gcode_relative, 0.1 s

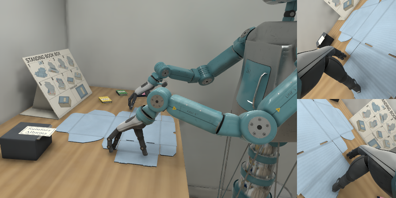R 562 -237 26, -7 -6 -100, 99 8 -7, 96, tips 15 -12 123, 21 106 124, 4 106 125. L 601 196 27, -5 7 -100, -96 26 7, 96, tips 15 12 123, 21 -106 124, 4 -106 125. Base. Camera 574 856 439, -4 -95 -32, -100 1 8

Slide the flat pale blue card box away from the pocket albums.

T1 G91 G1 X0.2 Y-0.1 Z-1.5
T2 G91 G1 X-0.8 Y0.6 Z-2.5
